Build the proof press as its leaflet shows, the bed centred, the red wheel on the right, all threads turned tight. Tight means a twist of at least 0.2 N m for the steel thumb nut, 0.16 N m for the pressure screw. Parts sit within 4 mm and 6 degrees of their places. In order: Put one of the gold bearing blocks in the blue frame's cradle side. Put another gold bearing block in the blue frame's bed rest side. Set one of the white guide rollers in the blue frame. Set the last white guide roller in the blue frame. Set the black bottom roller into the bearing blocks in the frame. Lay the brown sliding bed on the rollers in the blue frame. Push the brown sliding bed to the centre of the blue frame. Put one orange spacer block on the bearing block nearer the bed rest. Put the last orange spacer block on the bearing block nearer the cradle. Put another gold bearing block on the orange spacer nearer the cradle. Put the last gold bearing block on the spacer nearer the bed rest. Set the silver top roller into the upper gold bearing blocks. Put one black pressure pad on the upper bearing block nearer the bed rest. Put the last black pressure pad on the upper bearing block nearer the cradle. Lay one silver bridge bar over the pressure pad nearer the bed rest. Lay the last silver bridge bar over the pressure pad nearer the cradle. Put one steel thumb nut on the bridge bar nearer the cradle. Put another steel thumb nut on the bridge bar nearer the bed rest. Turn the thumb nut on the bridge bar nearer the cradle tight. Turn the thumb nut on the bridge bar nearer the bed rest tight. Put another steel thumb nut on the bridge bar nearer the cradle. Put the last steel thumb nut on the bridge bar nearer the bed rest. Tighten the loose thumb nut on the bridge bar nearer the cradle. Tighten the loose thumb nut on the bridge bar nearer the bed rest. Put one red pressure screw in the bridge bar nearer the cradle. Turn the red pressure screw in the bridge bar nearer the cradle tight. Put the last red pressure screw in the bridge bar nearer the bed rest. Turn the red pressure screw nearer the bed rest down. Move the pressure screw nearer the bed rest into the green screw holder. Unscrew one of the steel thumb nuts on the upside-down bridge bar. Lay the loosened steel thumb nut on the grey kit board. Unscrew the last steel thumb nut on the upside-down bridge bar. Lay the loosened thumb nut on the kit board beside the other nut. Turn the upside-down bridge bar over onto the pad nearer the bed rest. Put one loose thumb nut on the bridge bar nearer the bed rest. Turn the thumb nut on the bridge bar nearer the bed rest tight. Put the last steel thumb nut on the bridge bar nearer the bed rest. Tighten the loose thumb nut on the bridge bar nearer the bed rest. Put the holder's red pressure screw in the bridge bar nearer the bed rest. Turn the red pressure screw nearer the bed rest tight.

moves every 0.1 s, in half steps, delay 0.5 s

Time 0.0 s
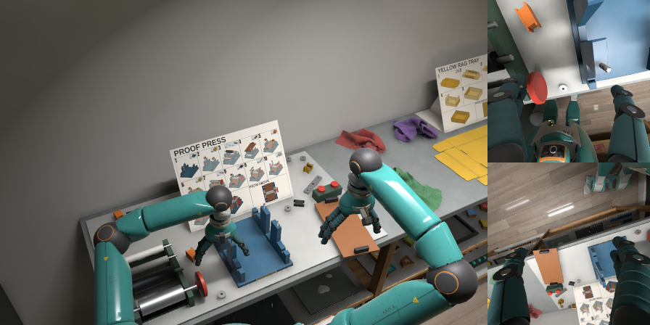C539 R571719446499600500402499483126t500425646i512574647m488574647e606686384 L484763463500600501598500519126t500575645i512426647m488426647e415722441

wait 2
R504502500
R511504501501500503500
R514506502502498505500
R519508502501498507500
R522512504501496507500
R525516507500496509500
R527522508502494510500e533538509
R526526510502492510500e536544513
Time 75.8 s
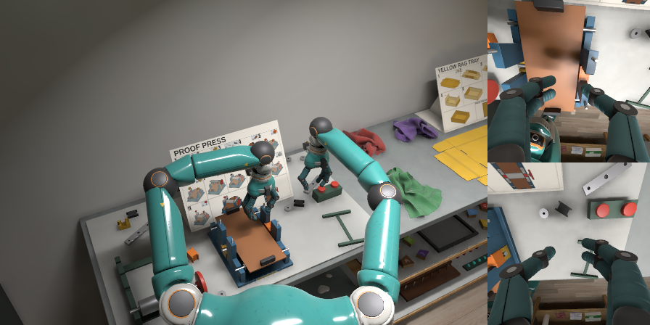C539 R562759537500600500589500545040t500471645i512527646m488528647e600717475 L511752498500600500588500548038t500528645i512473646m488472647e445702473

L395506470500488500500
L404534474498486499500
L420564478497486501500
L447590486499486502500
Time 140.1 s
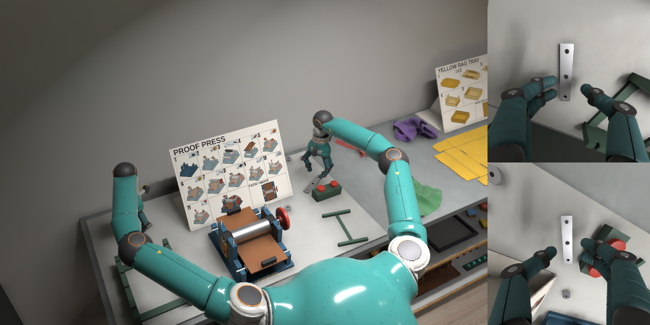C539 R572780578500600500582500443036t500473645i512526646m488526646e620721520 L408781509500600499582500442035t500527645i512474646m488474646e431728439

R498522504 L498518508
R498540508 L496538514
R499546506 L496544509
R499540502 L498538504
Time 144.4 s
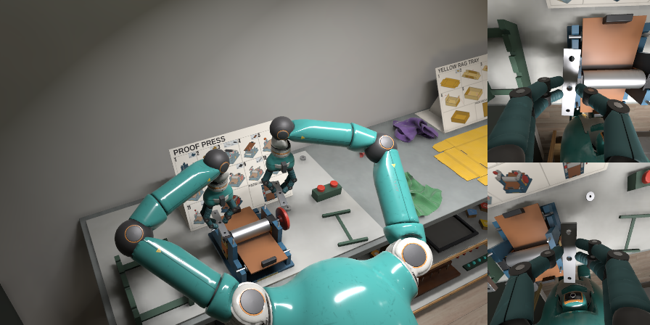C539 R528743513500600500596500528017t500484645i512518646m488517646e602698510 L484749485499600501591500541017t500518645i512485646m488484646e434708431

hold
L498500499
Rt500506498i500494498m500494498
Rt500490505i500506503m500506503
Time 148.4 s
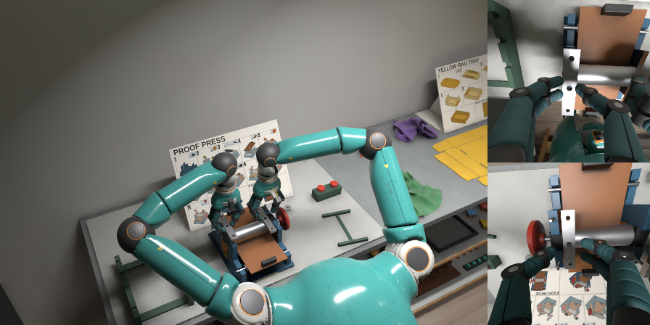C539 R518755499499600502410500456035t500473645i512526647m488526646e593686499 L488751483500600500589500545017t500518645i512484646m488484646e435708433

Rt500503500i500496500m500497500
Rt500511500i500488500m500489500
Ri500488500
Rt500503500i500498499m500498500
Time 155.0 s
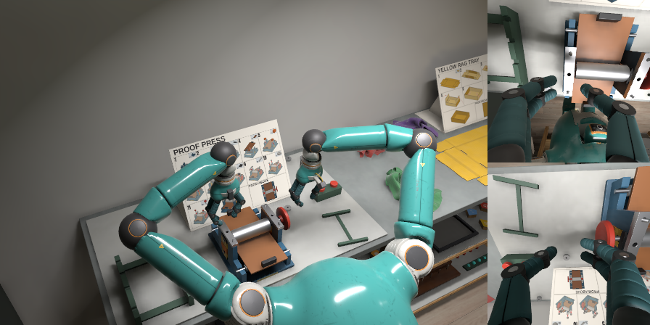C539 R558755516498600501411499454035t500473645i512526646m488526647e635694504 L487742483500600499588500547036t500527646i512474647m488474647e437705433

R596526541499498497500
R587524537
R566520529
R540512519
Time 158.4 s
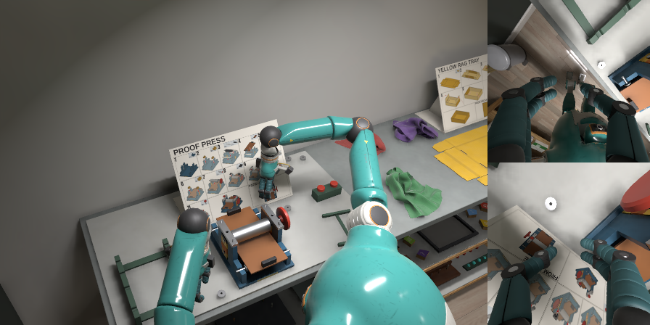C539 R522767538500600500470500405035t500473645i512526646m488526647e595710550 L474742419500600500532500595036t500527646i512474647m488474647e471704348

hold
R531504515
R565506531
R592508544
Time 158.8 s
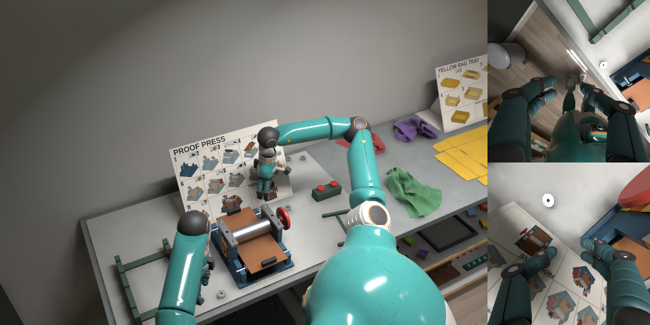C539 R521767537500600500470500404035t500473645i512526646m488526647e594711550 L474742418500600500531500595036t500527646i512474647m488474647e472704347

R605512550
R610512552
R609512554501502498500
R604512560e586554472
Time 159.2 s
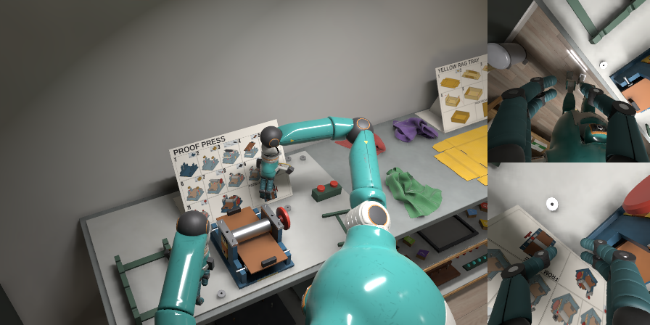C539 R525768540500600500470500404035t500473645i512526646m488526647e597712551 L473742418500600500531500595036t500527646i512474647m488474647e472704347

R594512569e572540470
R565514588e541512479
R534514607
R494514615
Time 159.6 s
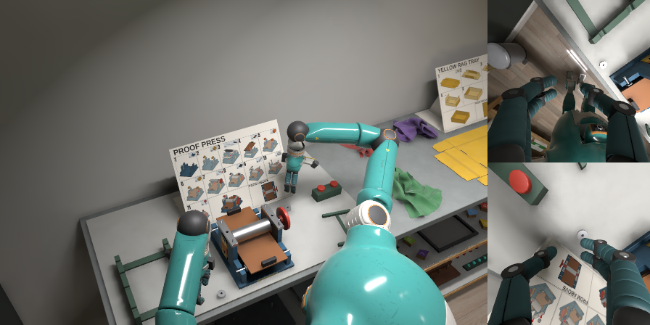C539 R548770551499600499470499405035t500473645i512526646m488526647e620721549 L474742418500600500531500595036t500527646i512474647m488474647e472704347

R464512614
R447512612502502501500
R442512610502502501500
R443510601
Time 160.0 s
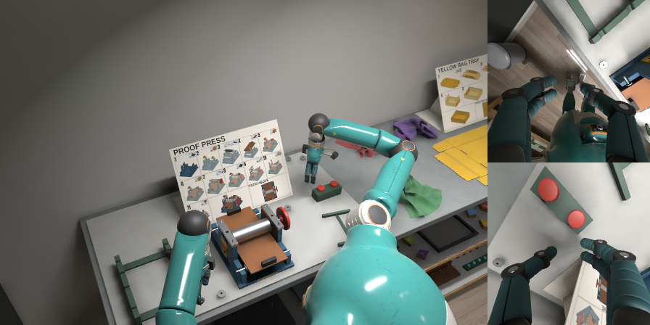C539 R566773568500600499470499405035t500473645i512526646m488526647e635729543 L474742418500600500531500595036t500527646i512474647m488474647e472704347

R447510594
R455516576
R466528553
R479526530
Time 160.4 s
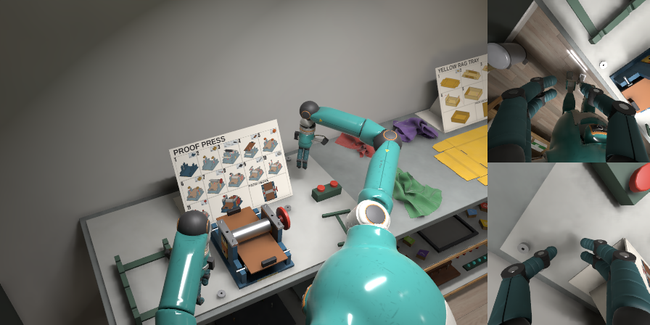C539 R559776593500600499469499405035t500473645i512526646m488526647e622723548 L474742418500600500531500595036t500527646i512474647m488474647e472704347

R490512511
hold
R498500499
hold
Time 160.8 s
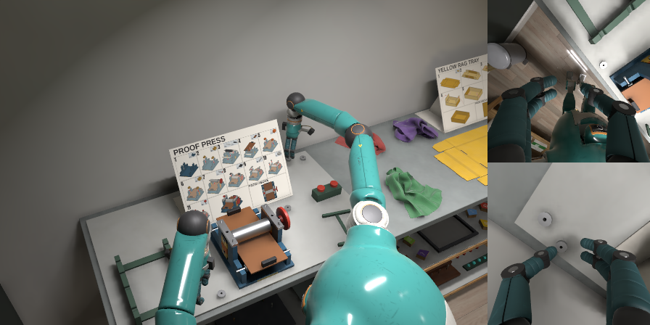C539 R550779612500600499469500405035t500473645i512526646m488526647e599719553 L473742418500600500531500595036t500527646i512474647m488474647e472704347

R501512503
R502530510m500499500
R500540509497502501500t500509500i500491500m500491500
R500538504t500511500i500489500m500488500
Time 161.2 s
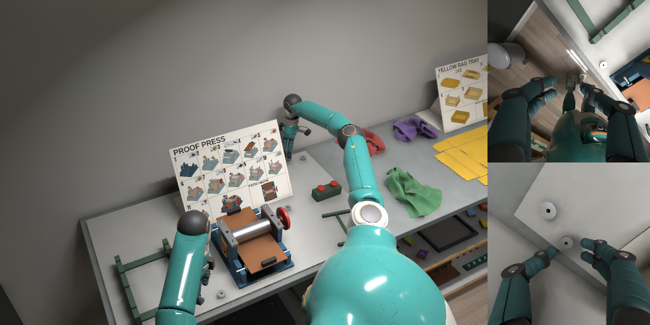C539 R548782614500600500469500405035t500473645i512526646m488526647e592721554 L474742418500600500531500595036t500527646i512474647m488474647e472704347

R499526502500500500500t500511500i500489500m500488500
R500510500t500503499i500498499m500497499
Rt500511495i500493497m500491496
R500498500t500522489i500485493m500484492
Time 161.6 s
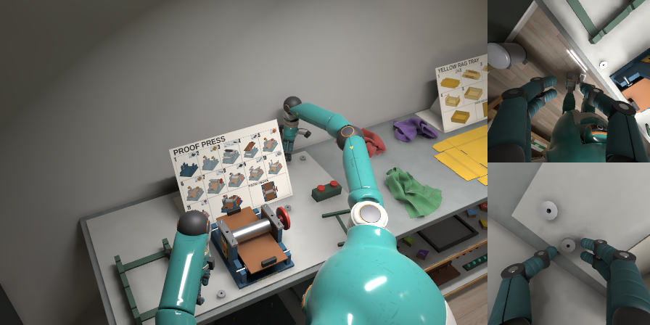C539 R548786616500600500469500405035t500473645i512525646m488526647e592722554 L474742418500600500531500595036t500527646i512474647m488474647e472704347

R500494500t500526486i500481492m500480491
Rt500524487
Rt500524487i500479491m500479491
Rt500524488
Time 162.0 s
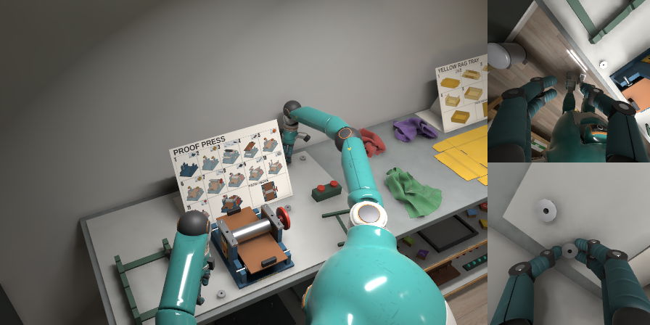C539 R548790616500600500468500405018t500482645i512517646m488517647e591724555 L474742418500600500531500595036t500527646i512474647m488474647e472704347

hold
R502478496500496500500
R504442491500488500500
R516422470500480500500
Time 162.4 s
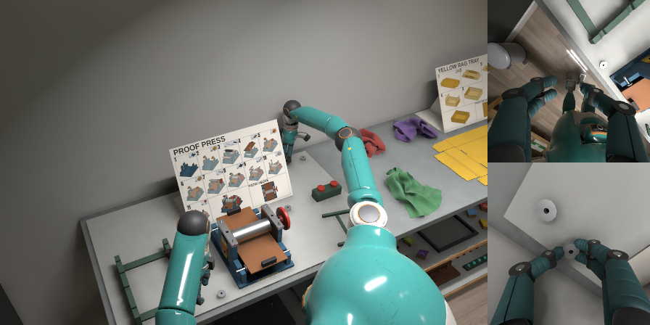C539 R548789616500600500468500405014t500485643i512516646m488516646e591724555 L474742418500600500531500595036t500527646i512474647m488474647e472704347

R532422442500472500500
R543434419500468500500
R548448408500468500500
R551458402500470500500
R551462400498470499500e586534477
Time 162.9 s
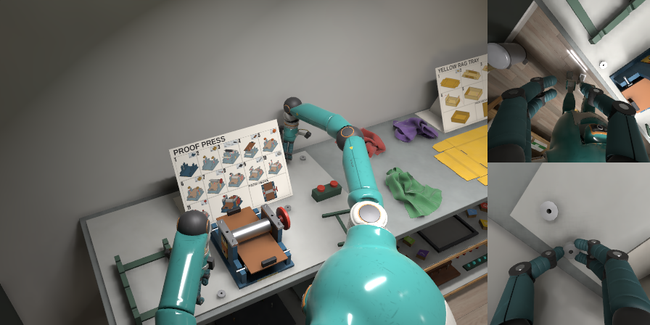C539 R549784615500600500472500404014t500485643i512516645m488516646e592722554 L474742418500600500531500595036t500527646i512474647m488474647e472704347

R549464397498470499500e574536475
R541466394498470499500e564524473
R527466391498468499500e548502474
R504468389498466499500
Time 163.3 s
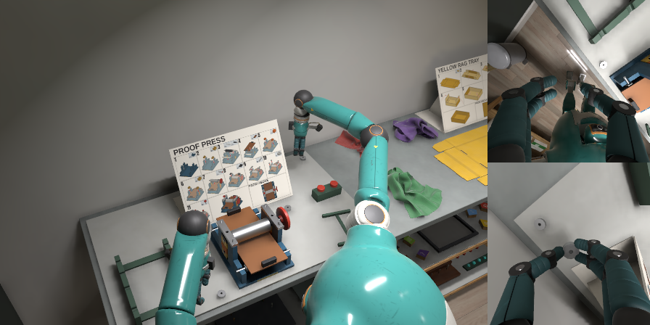C539 R557769599500600500495500400014t500485643i512516645m488516646e614720551 L474742418500600500531500595036t500527646i512474647m488474647e472704347

R479472390497466496500
R456474397496466498500
R435478403496468498500
R424480409498470499500
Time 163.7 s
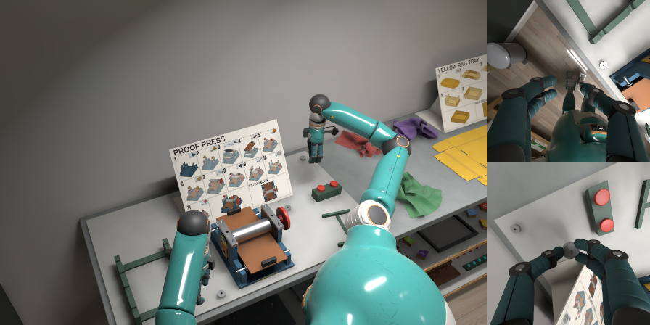C539 R568760573499600501520501402014t500485643i512516645m488516646e634726543 L474742418500600500531500595036t500527646i512474647m488474647e472704347

R420482411498470499500
R419482413497470501500
R421482414497470501500
R421482414498470499500e401458508
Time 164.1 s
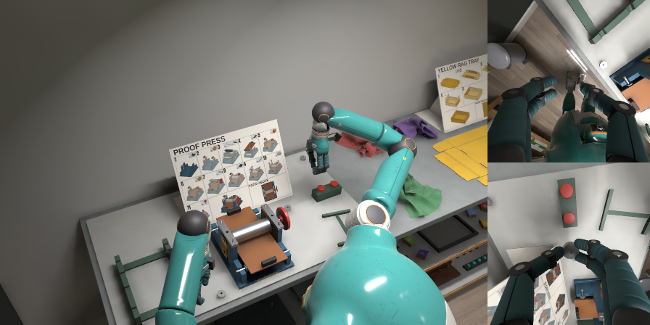C539 R564754553500600501542501409014t500485643i512516645m488516646e632724544 L474742418500600500531500595036t500527646i512474647m488474647e472704347

R420482416498472499500e397454498
R420482416499472502500
R421482414499470502500
R420482416499470502500
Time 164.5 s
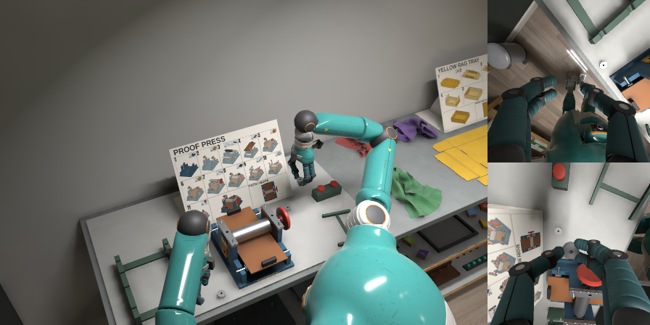C539 R547749533500600500562500421014t500485643i512516645m488516646e615717549 L474742418500600500531500595036t500527646i512474647m488474647e472704347

R420482416498472499500e396464462
R421482414498472499500
R421484414499470502500
R420488416499470502500t500523489i500478491
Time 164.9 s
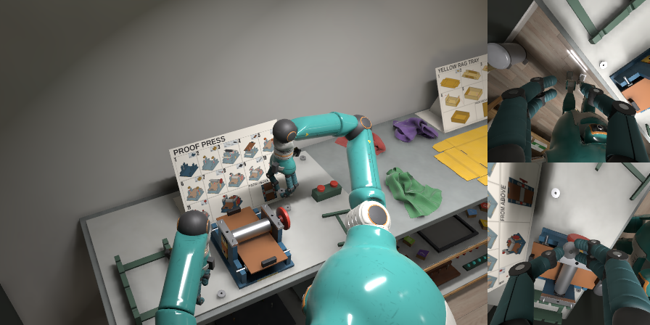C539 R529746514501600500578499437014t500485643i512516645m488516646e592707549 L474742418500600500531500595036t500527646i512474647m488474647e472704347

R425506420499466502500
R431532425499462502500
R451548448499470502500
R477554478499484502500e476518491
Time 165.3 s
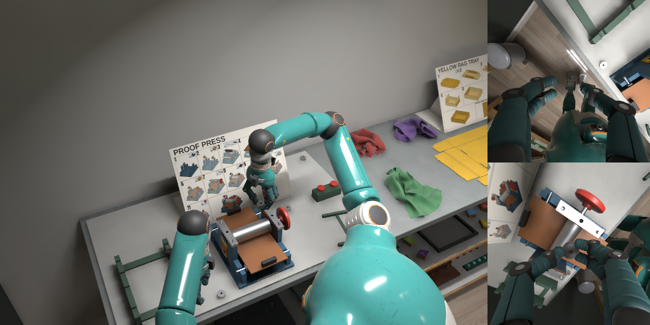C539 R511742495501600499590499456014t500485643i512516645m488516646e568700541 L474742418500600500531500595036t500527646i512474647m488474647e472704347

R495542496499494502500
R502518501
hold
R500500500500500500500
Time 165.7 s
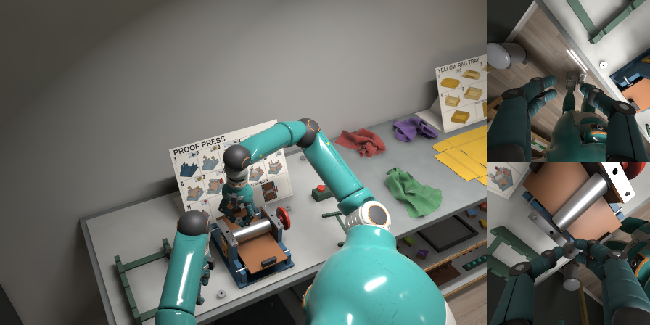C539 R495744477501600499598499481014t500485644i512515646m488515646e547699528 L474742418500600500531500595036t500527646i512474647m488474647e472704347

hold
R503504499
R504510497501498498500
R501512498
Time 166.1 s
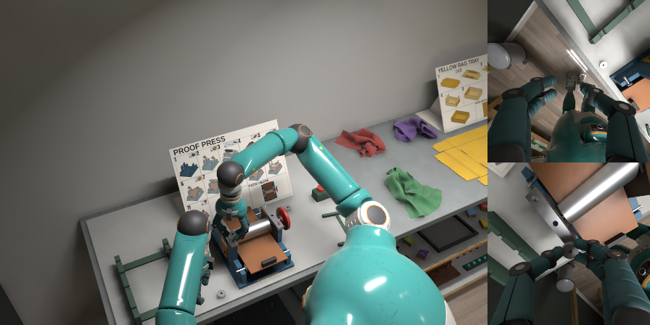C539 R492752474500600499599500488014t500484644i512515646m488515646e544702527 L474742418500600500531500595036t500527646i512474647m488474647e472705347

R501510498
R500508500
R500508500
R500508500
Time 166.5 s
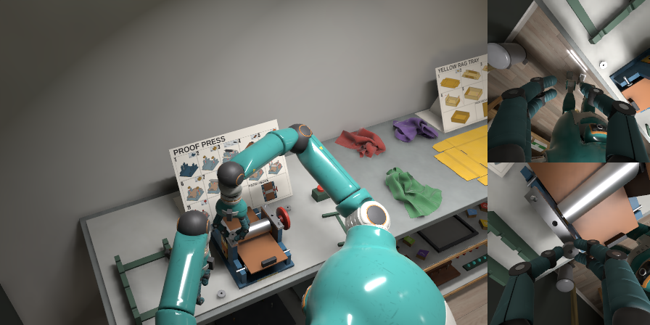C539 R492753474500600499599499489014t500484644i512515646m488515646e544702527 L474742418500600500531500595036t500527646i512474647m488474647e472705347

R500506500
R500504500
hold
hold
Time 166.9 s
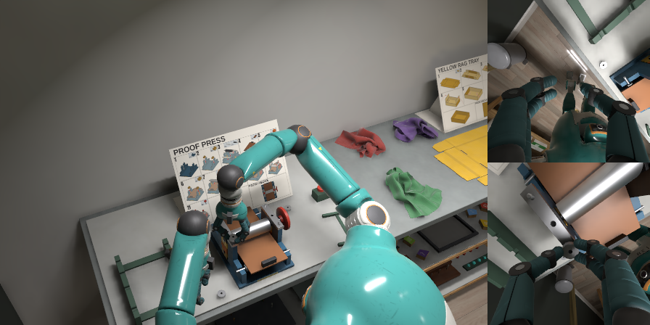C539 R492755473501600500599499489014t500484644i512515646m488515646e543703528 L474742418500600500531500595036t500527646i512474647m488474647e472705347

Rt500518492i500485494m500486495
R500500500t500505498i500495499m500496499
Rt500499500i500501500m500501500
Rt500498500i500502500m500502500
R500500500t500497500i500503500m500503500
Rt500497500i500504500m500503500
Rm500503500
hold
Rt500499500i500502500m500503500
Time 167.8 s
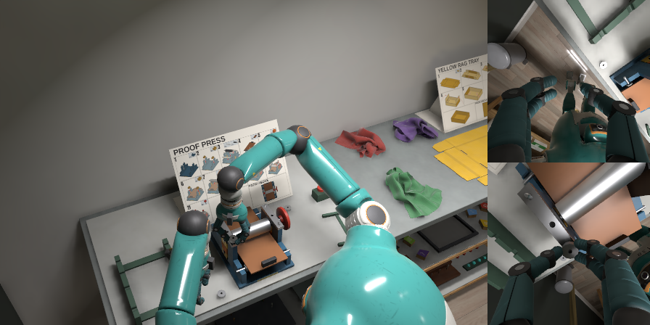C539 R492756473501600500599499489017t500482645i512516646m488516646e543704528 L474742418500600500531500595036t500527646i512474647m488474647e472705347

Rt500498500i500502500
hold
Rt500498501m500502501
hold
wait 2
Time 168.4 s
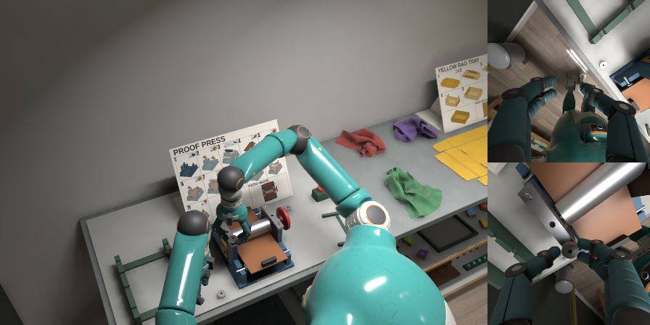C539 R492756473501600500599499489027t500477645i512522646m488522646e543704528 L474742418500600500531500595036t500527646i512474647m488474647e472705347

R507468514500494500500
R516438532500486500500t500497500i500504501m500503500
R532444564500478500500
R547470593500474500500t500497500
R553488607500474500500e584514562
R554496610500474500500e589516555
R555498608501476498500e588520548
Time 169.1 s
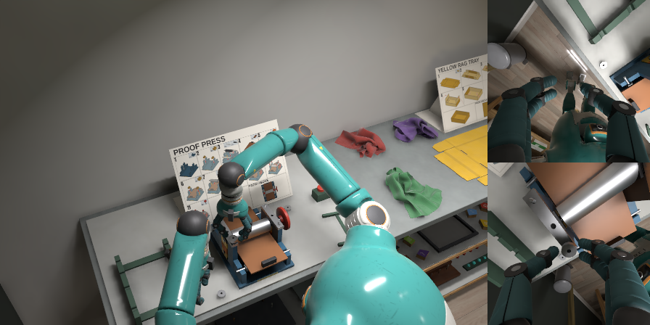C539 R493751476501600500600499493029t500476646i512522646m488523647e544703528 L473742418500600500531500595036t500527646i512474647m488474647e472705347

R555500608503476499500
R555500608502476501500
R555502608500476500500
R553500609501476498500
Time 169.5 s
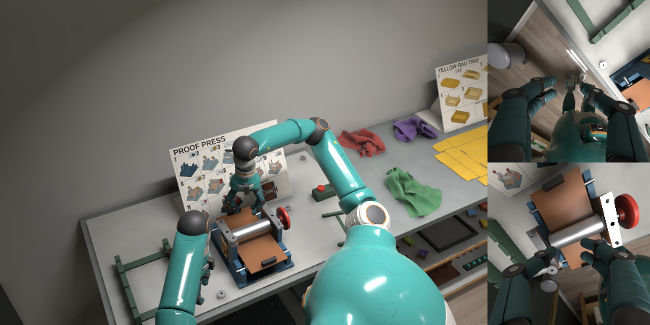C539 R503745496500600499599500512036t500473646i512526647m488526647e558704539 L474742418500600500531500595036t500527646i512474647m488474647e472705347

R553500609501476498500
R555500608501476498500
R555500608500476500500
R553500607502476501500
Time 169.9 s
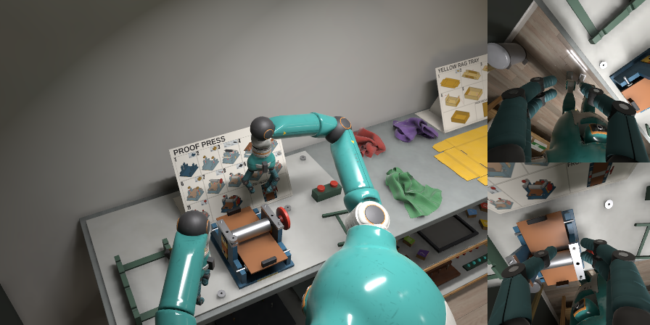C539 R516745520500600499595500530036t500473646i512526647m488526647e578709549 L474742418500600500531500595036t500527646i512474647m488474647e472704347

R553500607503474499500
R553500607501474498500
R553500607500476500500
R555500608502476501500
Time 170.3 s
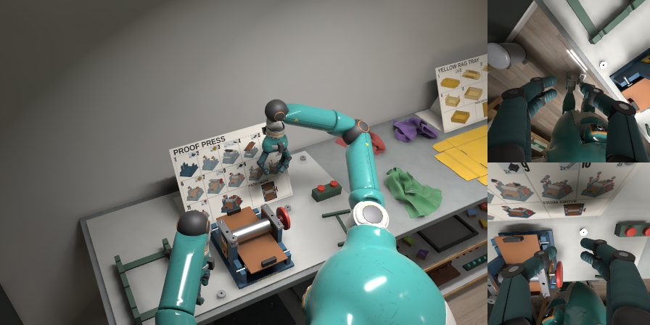C539 R528745544501600499589500546036t500473646i512526647m488526647e595714552 L474742418500600500531500595036t500527646i512474647m488474647e472704347

R554500610502474501500
R553500609502474501500e496496500
R551504608503474499500
R550516605503472499500
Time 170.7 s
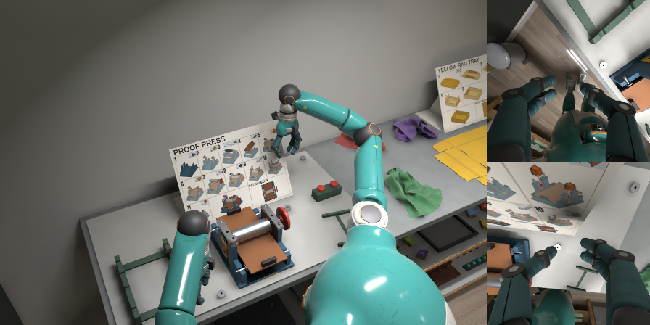C539 R540745569500600499578500562036t500473646i512526647m488526647e605717552 L474742418500600500531500595036t500527646i512474647m488474647e472704347

R546538599500470500500
R535568581502468501500
R524596558503468499500
R511612532503470499500
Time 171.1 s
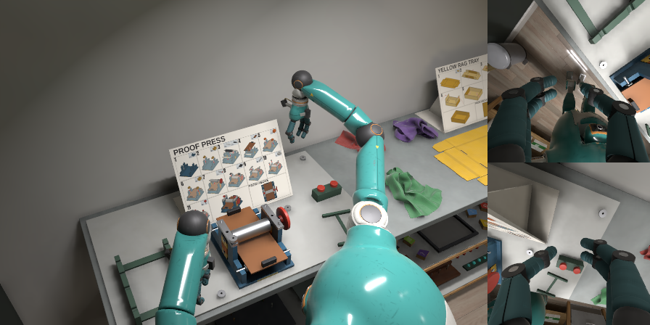C539 R552745593500600499565501576036t500473646i512526647m488526647e607717551 L474742418500600500531500595036t500527646i512474647m488474647e472704347

R503614512502474501500
R501594503502484501500
R498568499501492503500
R498536499
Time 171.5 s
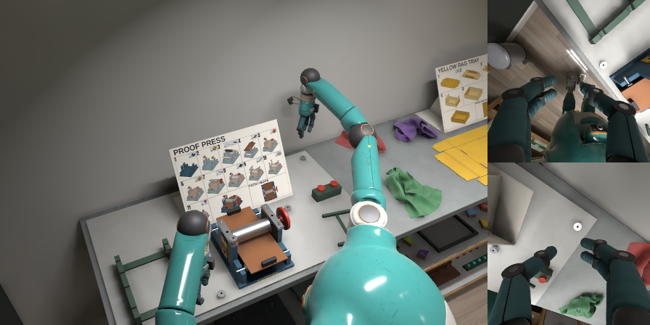C539 R562756612500600499547501588036t500473646i512526647m488526647e601719553 L474742418500600500531500595036t500527646i512474647m488474647e472704347

hold
R500500500500500500500
hold
R500504500
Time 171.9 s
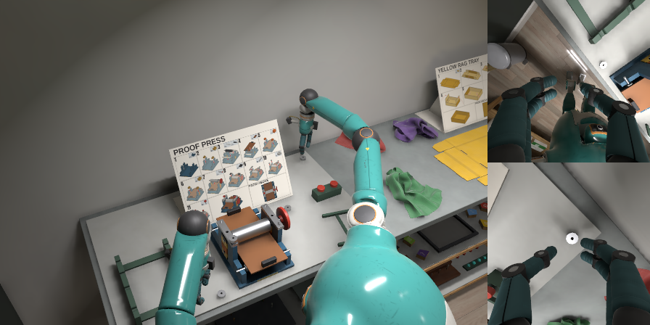C539 R564779615500600500532500595036t500473646i512526647m488526647e605724554 L474742418500600500531500595036t500527646i512474647m488474647e472704347

R500520504
R502536510t500505500i500495500m500495500
R502540510t500512500i500487500m500487500
R502534505t500512500i500487500m500487500
R500520500t500504499i500496499m500496499
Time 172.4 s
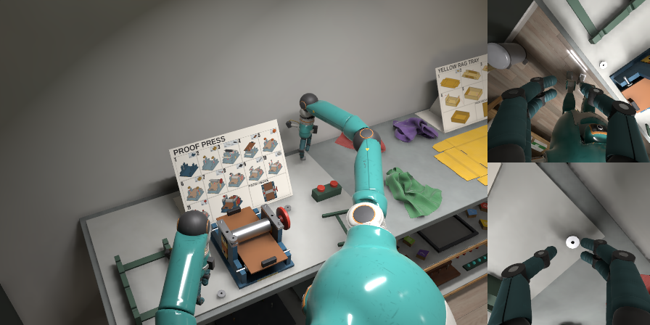C539 R564782615500600500531500595036t500473646i512526647m488526647e606724554 L474742418500600500531500595036t500527646i512474647m488474647e472704347

Rt500512495i500491496m500491496
R500500500t500519491i500486494m500486494
R500496500t500524488i500482492m500481492
Rt500525487i500480491m500479491
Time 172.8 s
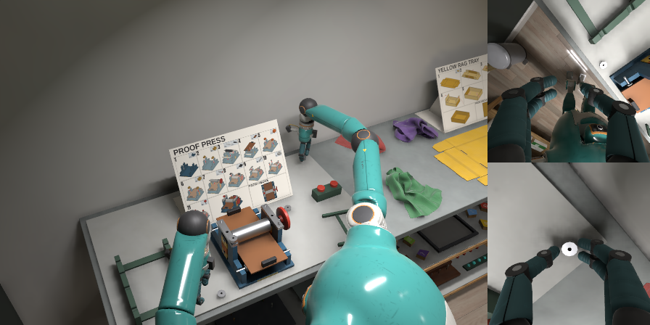C539 R564790617500600500531500595018t500482646i512517647m488517647e605726554 L474742418500600500531500595036t500527646i512474647m488474647e472704347

Rt500526486i500479490m500478490
R500498500
hold
R501494498500498500500i500479491
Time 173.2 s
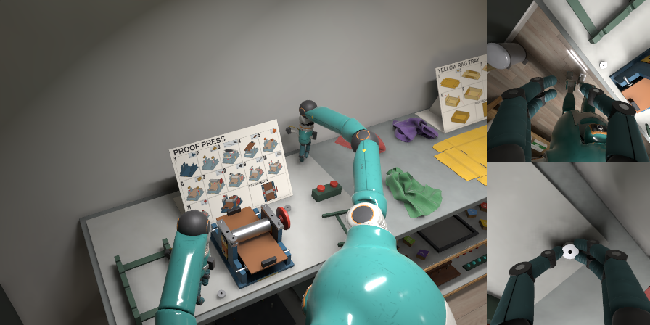C539 R564790617500600500531500595014t500484645i512515646m488516646e605727554 L474742418500600500531500595036t500527646i512474647m488474647e472704347

R503464493500492500500
R509434482500482500500
R525430452501470498500
R541444422501462498500
R552462405500462500500e605478455
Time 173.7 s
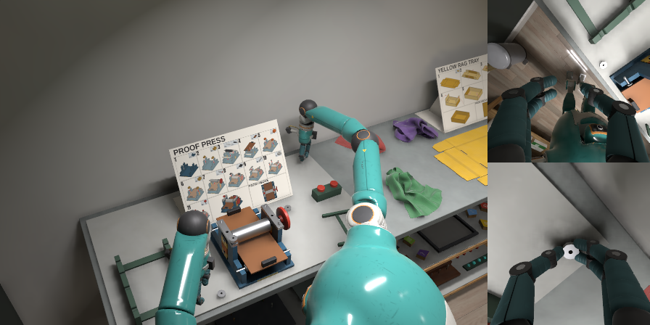C539 R564790617500600500531500595013t500485644i512515646m488516646e605726554 L474742418500600500531500595036t500527646i512474647m488474647e472704347

R553478397498462499500
R549490392498464499500
R541492391498462499500
R517492389497458501500e563502455
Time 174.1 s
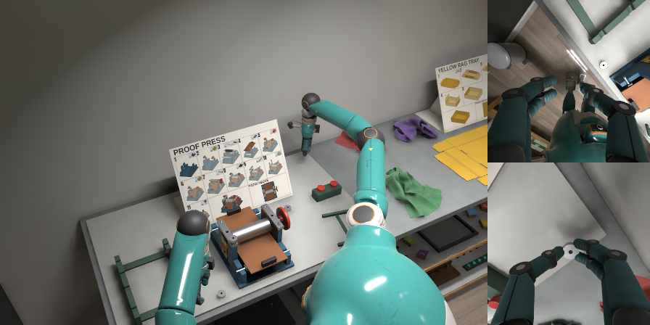C539 R566778611500600500518500598013t500485644i512515646m488516646e612722552 L473742418500600500531500595036t500527646i512474647m488474647e472704347

R489492388497456501500e540508472
R451494402498456499500e504506500
R424494418498458499500
R404494432498462499500
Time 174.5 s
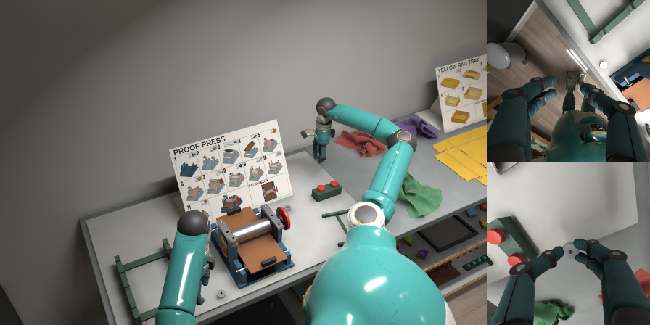C539 R577772589501600501489499599013t500485644i512515646m488516646e634718541 L474742418500600500531500595036t500527646i512474647m488474647e472705347

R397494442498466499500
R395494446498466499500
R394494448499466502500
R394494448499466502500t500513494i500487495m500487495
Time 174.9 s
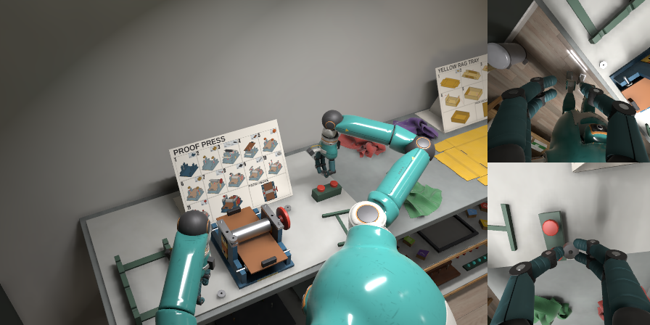C539 R575770566500600501458499591013t500485644i512515646m488516646e643719535 L474742418500600500531500595036t500527646i512474647m488474647e472704347

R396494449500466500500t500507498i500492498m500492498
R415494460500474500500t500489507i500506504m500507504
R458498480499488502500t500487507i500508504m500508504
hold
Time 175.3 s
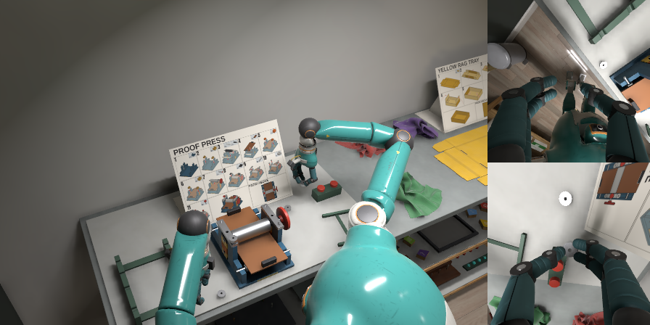C539 R550769551501600501432500573000t500500637i512504642m488504641e621718548 L474742418500600500531500595036t500527646i512474647m488474647e472704347

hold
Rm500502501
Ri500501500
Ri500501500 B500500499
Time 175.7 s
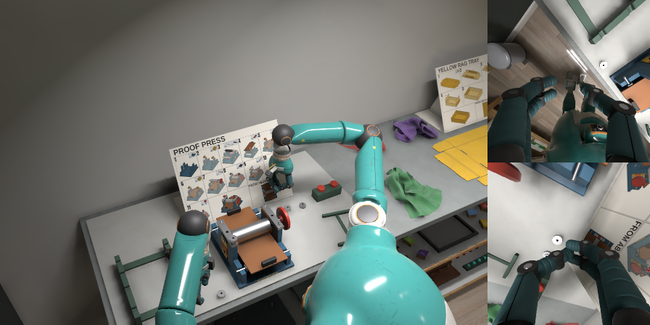C539 R531768542501600500418500558000t500498640i512504644m488505643e604719553 L473742418500600500531500595036t500527646i512474647m488474647e472704347

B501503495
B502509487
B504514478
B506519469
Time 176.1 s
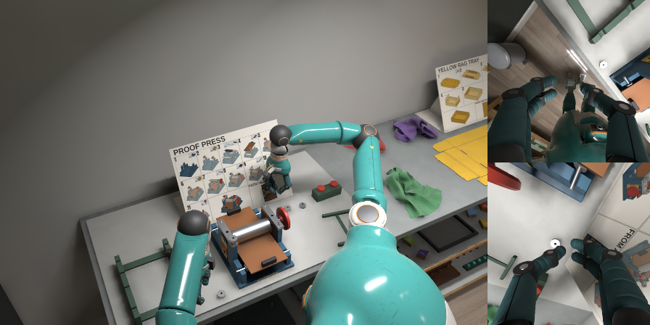C539 R530768541500600500418500557007t500487646i512511646m488511646e604720553 L474742418500600500531500595036t500527646i512474647m488474647e472704347

B508524462
B509528456
B510531452
B511533448
